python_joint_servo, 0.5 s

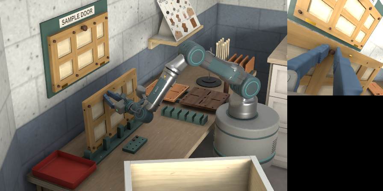R joints -52 50 93 -112 84 -44, 634 399 309, 95 -29 13, -31 -94 17, 18. Torso joints 136. Base. Camera -474 2214 1310, 40 -81 -43, -90 -45 0
arm.servo_j([-0.906, 0.872, 1.620, -1.949, 1.461, -0.768])
arm.gripper.move(0.018)
torso.move(0.136)
base.move(0.000, 0.000, 0.000)

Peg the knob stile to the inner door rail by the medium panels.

arm.servo_j([-0.908, 0.871, 1.622, -1.947, 1.464, -0.767])
